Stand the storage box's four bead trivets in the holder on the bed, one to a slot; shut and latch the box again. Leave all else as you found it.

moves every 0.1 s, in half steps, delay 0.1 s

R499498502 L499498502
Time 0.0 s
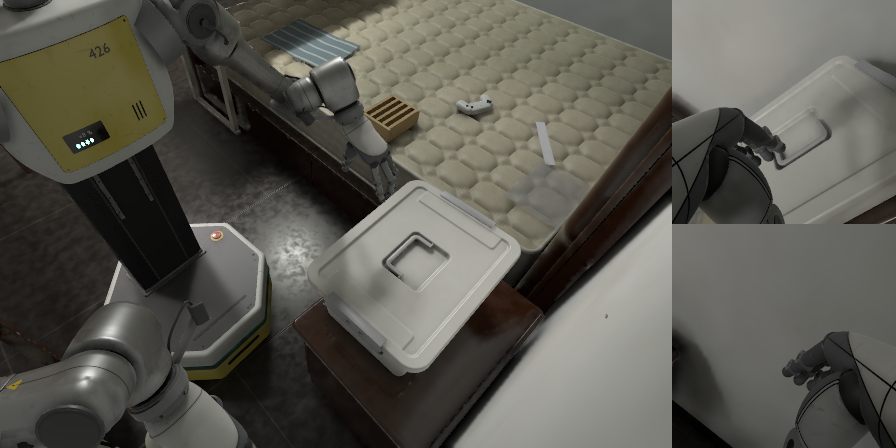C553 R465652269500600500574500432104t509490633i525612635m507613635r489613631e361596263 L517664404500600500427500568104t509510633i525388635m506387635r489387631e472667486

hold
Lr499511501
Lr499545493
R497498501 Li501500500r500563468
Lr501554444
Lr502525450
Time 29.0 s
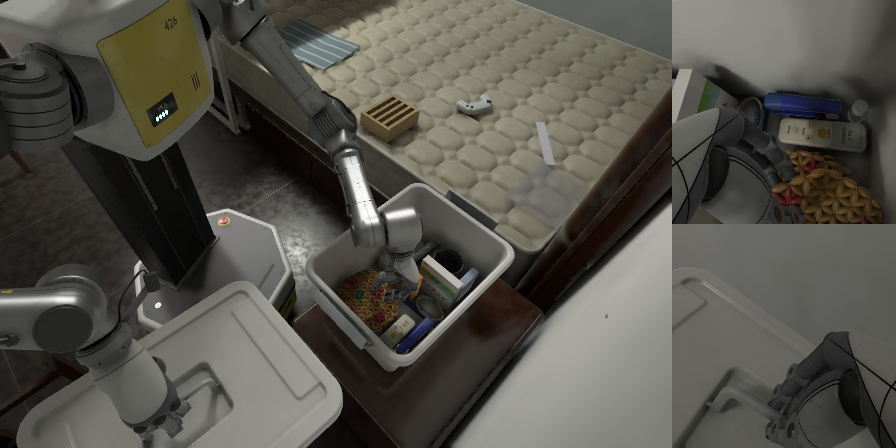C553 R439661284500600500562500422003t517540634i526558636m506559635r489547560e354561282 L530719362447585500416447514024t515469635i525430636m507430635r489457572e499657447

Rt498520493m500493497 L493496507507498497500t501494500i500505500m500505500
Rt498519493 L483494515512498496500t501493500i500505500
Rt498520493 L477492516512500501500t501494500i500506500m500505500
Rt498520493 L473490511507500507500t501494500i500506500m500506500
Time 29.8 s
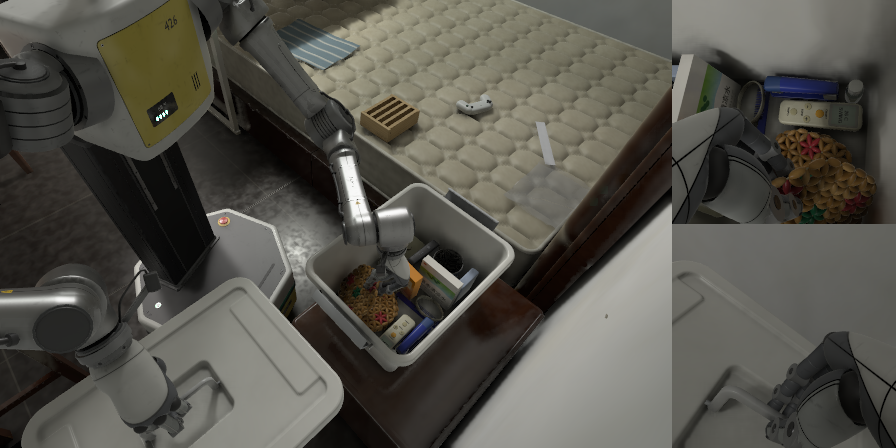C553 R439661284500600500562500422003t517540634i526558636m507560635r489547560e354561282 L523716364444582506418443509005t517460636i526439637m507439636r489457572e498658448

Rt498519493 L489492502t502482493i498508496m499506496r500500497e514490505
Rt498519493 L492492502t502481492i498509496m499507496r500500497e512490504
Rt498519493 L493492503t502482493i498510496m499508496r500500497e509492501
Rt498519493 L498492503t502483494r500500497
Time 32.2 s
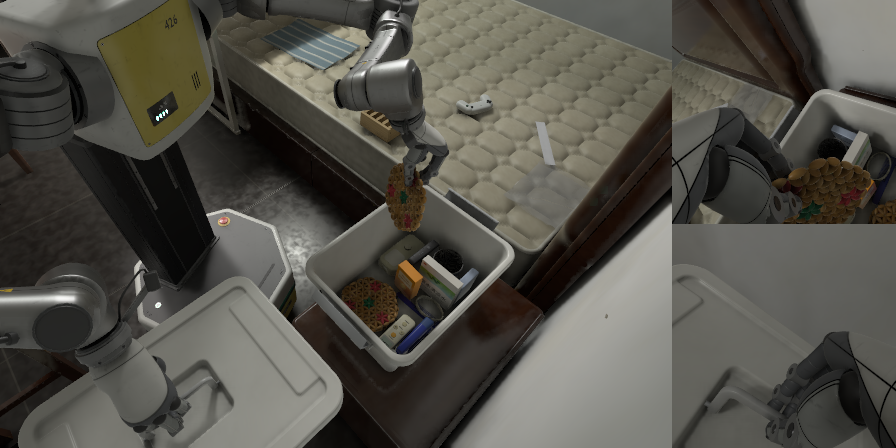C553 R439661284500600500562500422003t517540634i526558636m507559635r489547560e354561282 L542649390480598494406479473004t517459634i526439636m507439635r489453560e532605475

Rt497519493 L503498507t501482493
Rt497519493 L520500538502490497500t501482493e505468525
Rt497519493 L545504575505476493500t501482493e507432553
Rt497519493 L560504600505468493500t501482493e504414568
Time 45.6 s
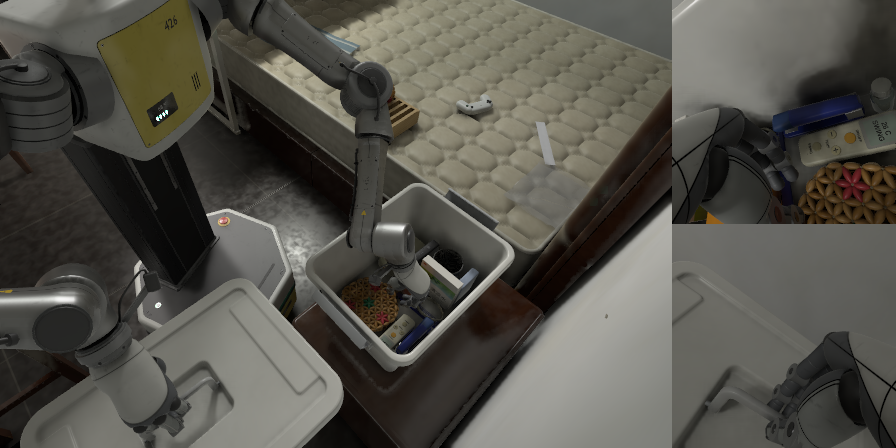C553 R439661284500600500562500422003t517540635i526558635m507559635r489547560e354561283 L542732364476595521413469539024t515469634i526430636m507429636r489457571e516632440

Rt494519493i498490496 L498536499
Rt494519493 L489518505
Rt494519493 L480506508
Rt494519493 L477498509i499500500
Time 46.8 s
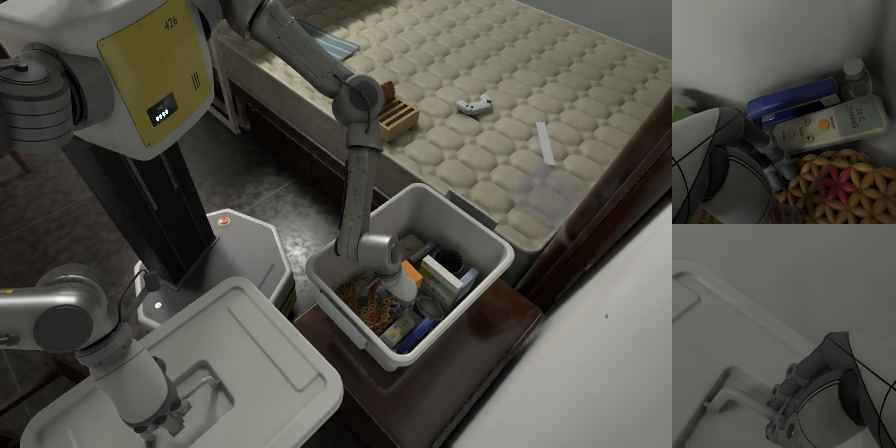C553 R439661284500600500562500422003t517539634i527558635m508559635r489547560e354561282 L536737363476595520412470536025t515469634i526428636m507429636r489457571e513636439

Rt495519493
Rt495519493 Li500503499
Rt495519493 L492500502
Rt495519493 L490500500i499504500
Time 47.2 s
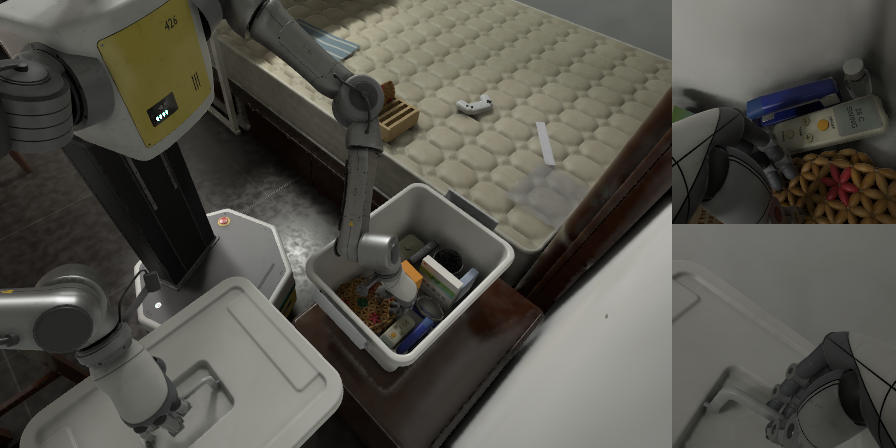C553 R439661284500600500562500422003t517539634i527558635m508559635r489547560e354561282 L535737363476595520412470536025t515469634i526427635m507429636r489457571e513636439

Rt495519493 L490500500
Rt495519493 L490500500501500503500i499506500
Rt495519493 L492502502i500507499
Rt495519493
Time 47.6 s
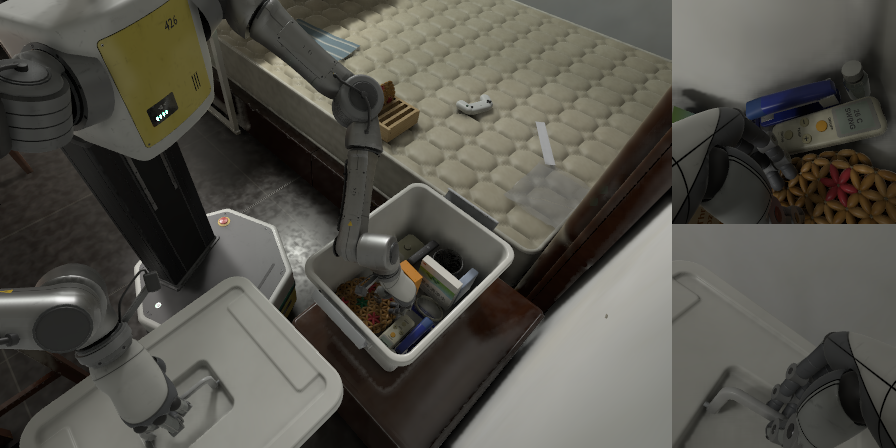C553 R439661284500600500562500422003t517539634i527558635m508559635r489547560e354561282 L535737363475595520412470536025t515469634i526428636m507429636r489457571e513636439

Rt495519493
Rt495519493 L496500502499504502500i499506499
Rt495519493 L496498502499510502500
Rt495519493 L497494505497512505500i499507498
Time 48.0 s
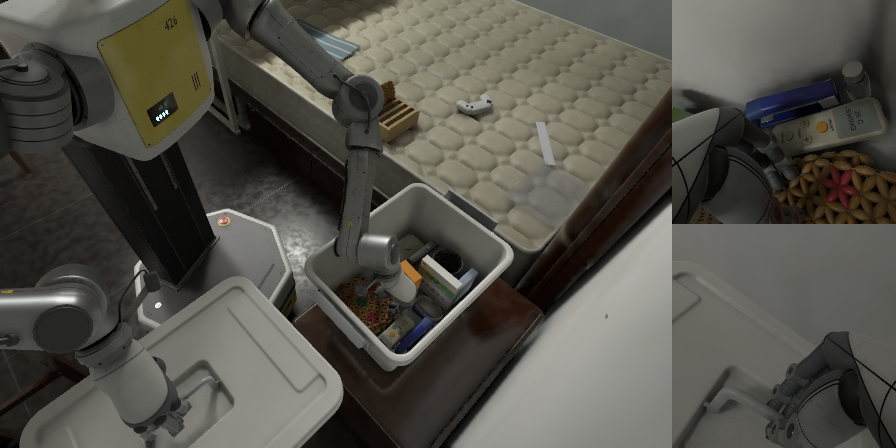C553 R439661284500600500562500422003t517539634i527558635m508559635r489547560e354561282 L535737363476595520413469539025t515469634i526428636m507429636r489457571e513636440

Rt495519493 L497490505494508508500
Rt495519493 L498482506490506515500
Rt495519493 L498476506485506519500
Rt495519493 L499470509481508524500
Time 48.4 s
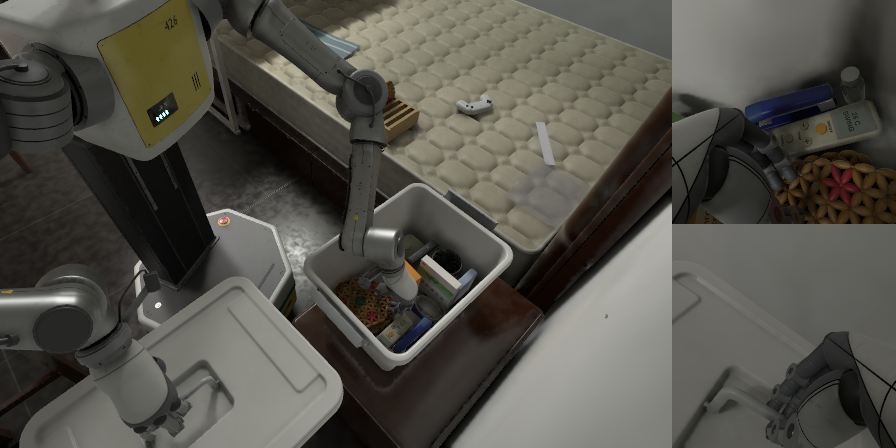C553 R439661284500600500562500422003t517539634i527558635m508559635r489547560e354561283 L535734363469594516418465545024t515469634i526430635m507429636r489457571e517634445

Rt495519493 L498468511479510527500
Rt495519493 L496466509477510530500
Rt495519493 L496466509477508530500
Rt495519493 L493468510475504529500i499505499e515488535
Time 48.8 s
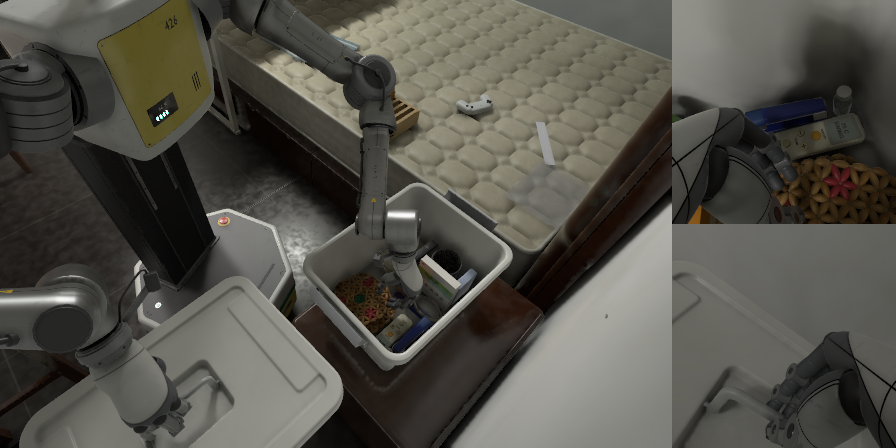C553 R439661284500600500562500422003t517539634i527558635m508559635r489547560e354561283 L534728364452588504428458556024t515469634i526430635m507429636r489457571e521631454

Rt495519493 L489472512474502531500
Rt495519493 L488476511472500530500
Rt495519493 L485482511472496527500
Rt495519493 L485486511475486522500
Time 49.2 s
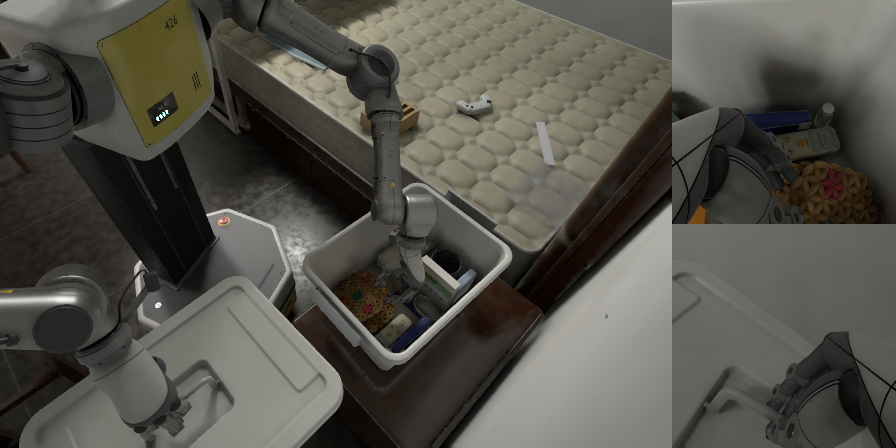C553 R439661284500600500562500422003t517539634i527558635m508559635r489547560e354561283 L532722365436576488436456563023t515469635i525431635m507429636r489457571e523631462

Rt495519493 L483490510479476517500i500503499
Rt495519493 L483494507486468510500
Rt495519493 L483496507494464505500i500501500
Rt496519493 L482496505502462501500
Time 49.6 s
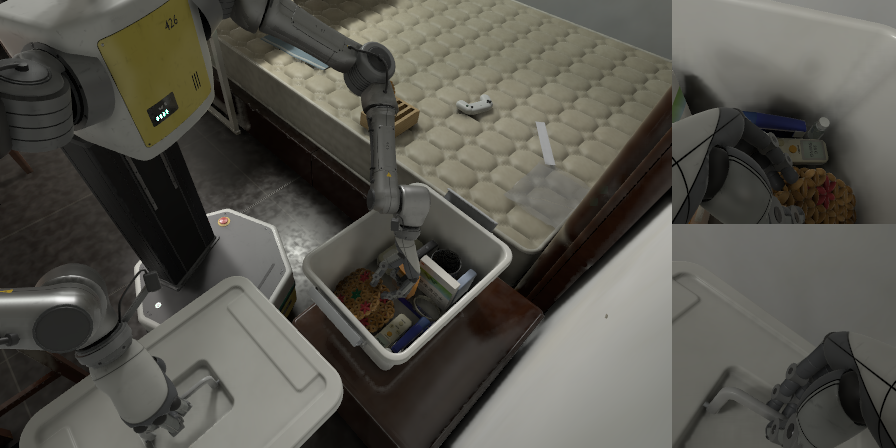C553 R439661284500600500562500422003t517539634i527558635m508559635r489547560e354561283 L530720365435569467427457554023t515469635i525433635m507429636r489457571e521636473

Rt496519493 L484500501506462499500i500499500
Rt496519493 L488500496513464499500
Rt496519493 L491500496522466500500e486522485
Rt496519493 L492500494530474499500i499500501
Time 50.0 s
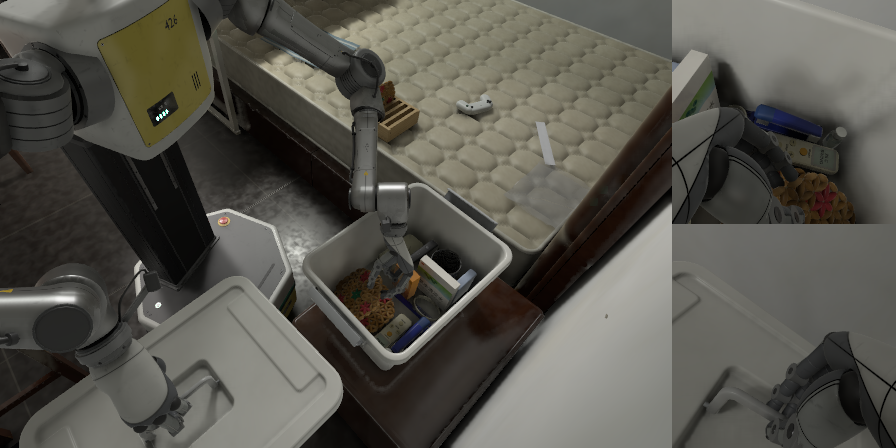C553 R439661284500600500562500422003t517539634i527558635m508559635r489547560e354561282 L528720364445573459416454530024t515469635i526430635m507429636r489457571e517643476

Rt496518494 L496500495536482501500
Rt496518494i497490496 L495500497539492500500i499501500
Rt496519493 L496502499540500501500m499502499
Rt496519493 L492502502542508502500m499503499
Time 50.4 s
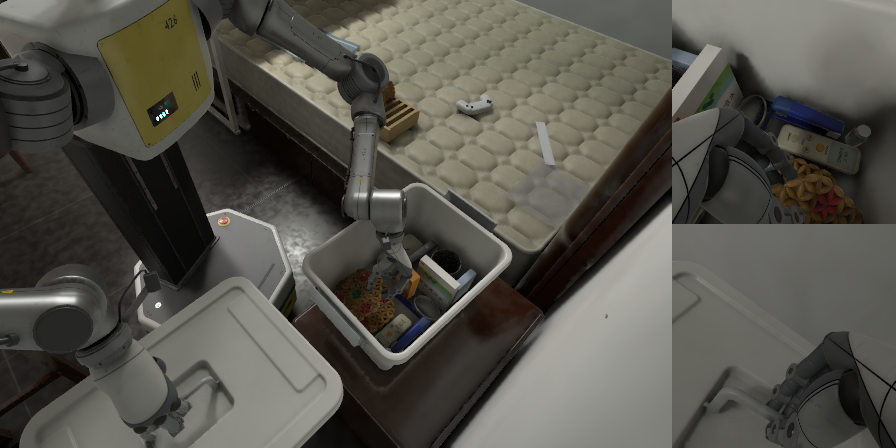C553 R439661284500600500562500422003t517539634i527558635m508559635r489547560e354561282 L528721364448582475415449511024t515469634i525430635m507429636r489457571e519639465

Rt496519493 L493498500540510501500i501500500
Rt496519493 L494498501530508499500
Rt496519493 L497496501m500499500
Rt496519493 L501496503504502501500
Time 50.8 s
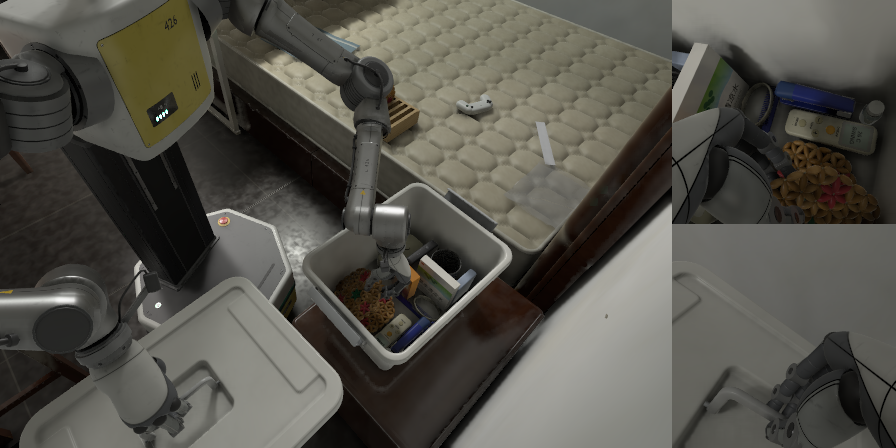C553 R439661283500600500562500422003t517539634i526558635m508559635r489547560e354561282 L527722365447585494415447504023t515469634i526430635m506430635r489457571e519635453

Rt496519493
Rt496519493 L499498502
Rt496519493
Rt496519493
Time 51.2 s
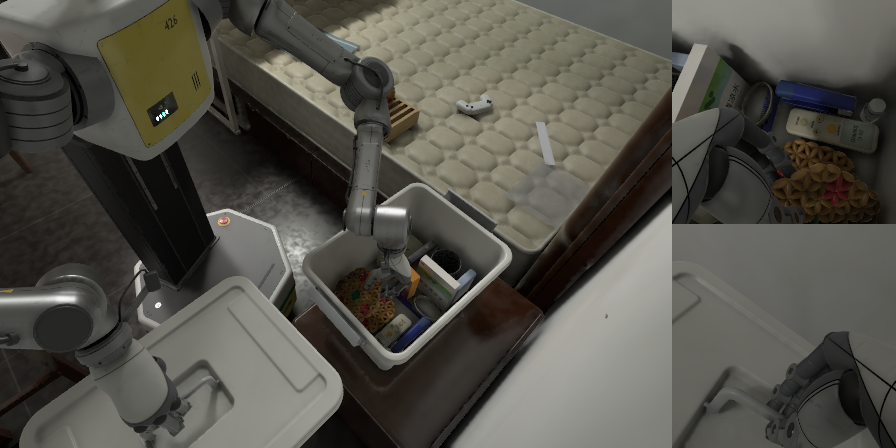C553 R439661284500600500562500422003t517539634i526558635m508559635r489547560e354561282 L527721365447584495415447504024t515469635i526430635m506429635r489457571e519634453

Rt496519493
Rt496519493 L499500502
Rt496519493
Rt496519493
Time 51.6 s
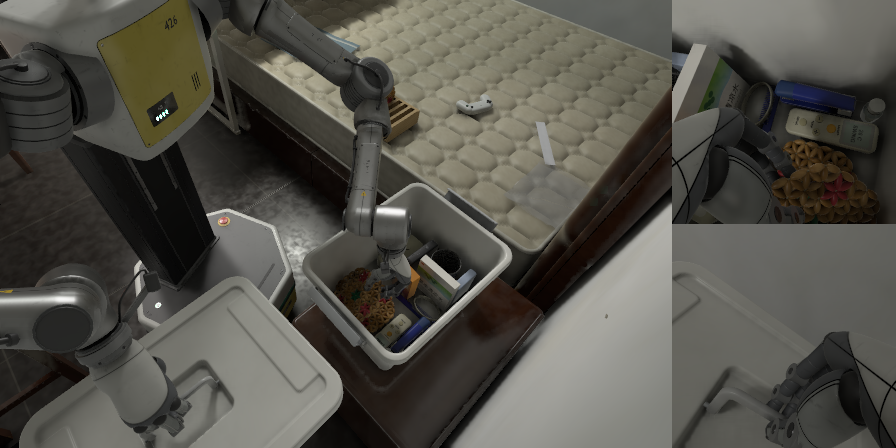C553 R439661284500600500562500422003t517539634i526558635m508559635r489547560e354561282 L527722365447584495415447504024t515469635i526430635m506429635r489457571e519635453

Rt496519493
Rt496519493
Rt496519493 L498496503501496498500t501497500i500503500m500502500
Rt496519493 L494492513509486497500t501494500i500505500m500505500
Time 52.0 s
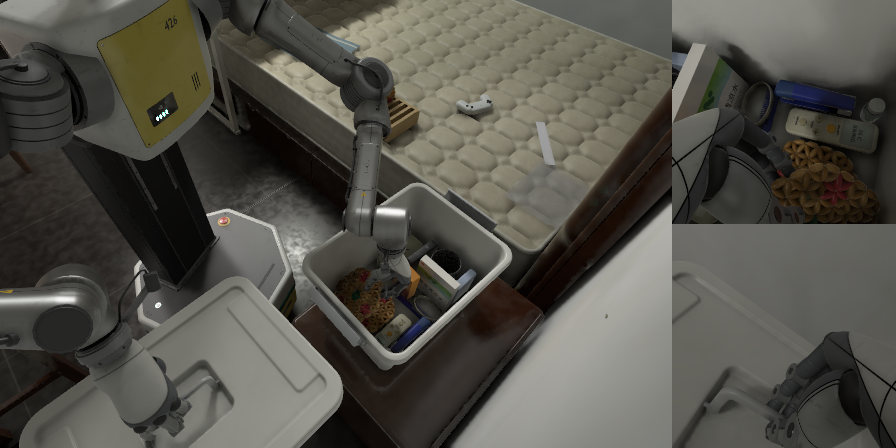C553 R439661284500600500562500422003t517539634i526558635m508559635r489547560e354561282 L527722365447585494415447503023t515469635i526430636m506429635r489457571e519635453

Rt496519493 L488490518514480497500i500505500e502492489
Rt496519493 L480488511509486504500t501495500i500506500m500505500
Rt496519493 L476490503502494511500t501495500i500506500m500505500
Rt496519493 L477492501499500512500t501495500i500506500m500505500
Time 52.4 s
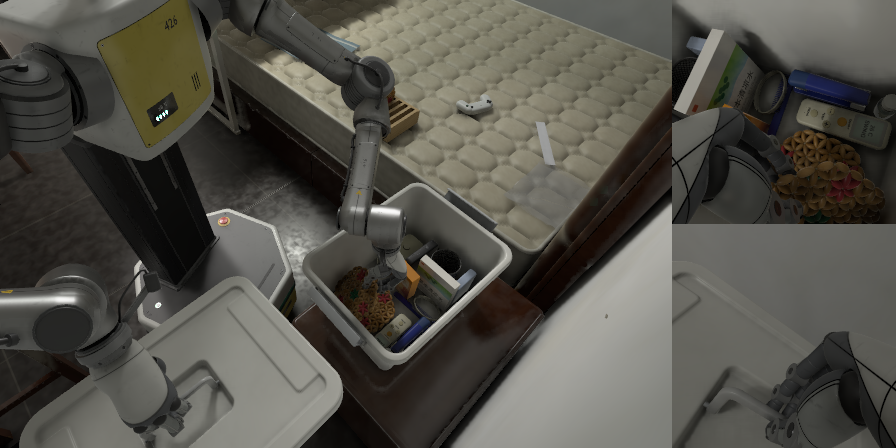C553 R439661284500600500562500422003t517539634i526558635m508559635r489547560e354561283 L523720367446584494417445492010t516462635i526437636m506436635r489457571e519633452

Rt496519493 L482494502t501495500i499506500m500505500
Rt496519493 L484492501t500500499i499501500m500505500
Rt497519493 L487492501t501495498i499504498m500502499
Rt497519493 L489492502t501488496i499507497m500504497r500500498
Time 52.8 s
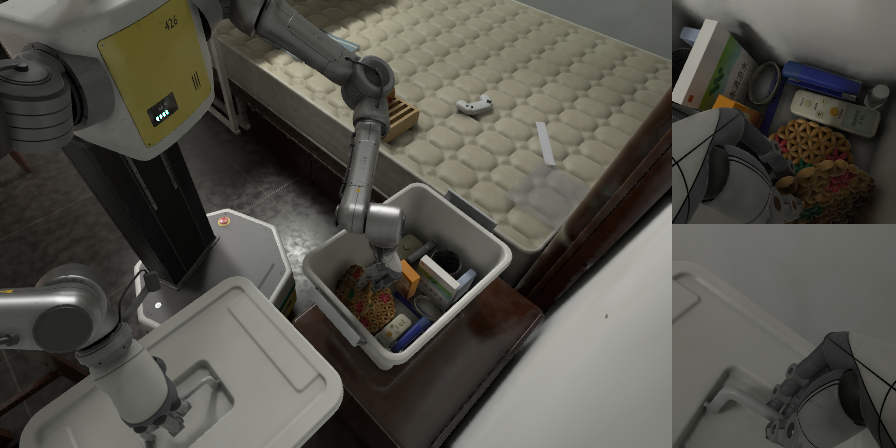C553 R439661284500600500562500422003t517539634i526558635m508559635r489547560e354561283 L520718366443582494418443492006t517461634i526440636m506439636r489457571e520633453

Rt497519493 L493494503t502481494i498509497m500506496r500500497
Rt497519493 L496494502t502481494i498509497r500500497
Rt497519493m499492496 L496494502t502483494r500500497
Rt497519493 L497492501t501483494i498510496m499507496r500500497
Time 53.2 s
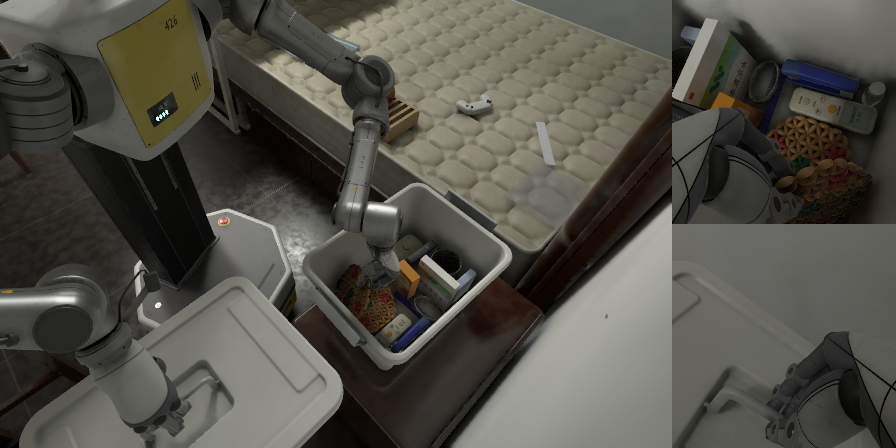C553 R439661284500600500562500422003t517539634i526558635m508559635r489547560e354561283 L519718367443582495418443492004t517459634i526439636m507439635r489456568e520633453

Rt497519493 L499486502501500496500t501483494r500500497
Rt497519493 L503474502500500493500t501483494r500499497
Rt497519493 L509458504501498488500t501483494m500507497r500499497
Rt497519493i497489496 L513430502502494482500t501483494r500499497
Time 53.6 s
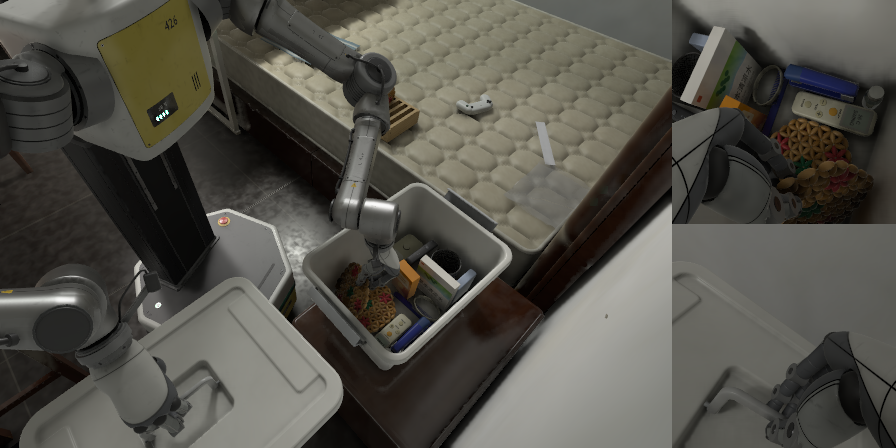C553 R439661284500600500562500422003t517539634i526558635m508559635r489547560e354561283 L520713367447585495416447491004t517459634i526440636m506439634r489456564e521631454

Rt497519493 L512406504504490476500t501483494r500499497e523448499
Rt497519493 L513396509504492476500t501483493e527438504
Rt497519493 L516396516502498480500t501483494r500499498e526438508
Rt497519493 L518398520502504482500t501483494i498509497r500499499
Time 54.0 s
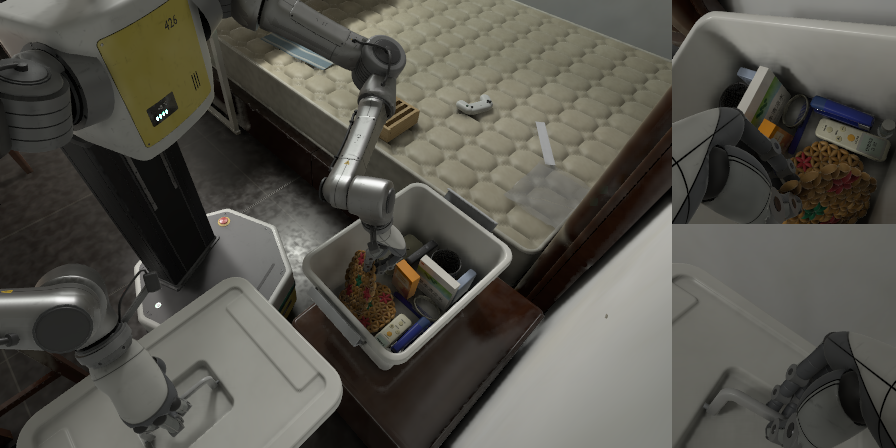C553 R439661284500600500562500422003t517539634i527557636m508559635r489547560e354561282 L524694368462592494409462486004t517459634i526440636m507439635r489455561e526620456

Rt497519493 L519400525503508485500t501483494
Rt497519493 L520400528502506487500t501483494r500499500
Rt497519493 L521402534504504488500t501483494e519440525
Rt497519493 L523406540502500489500t501483493e518434530
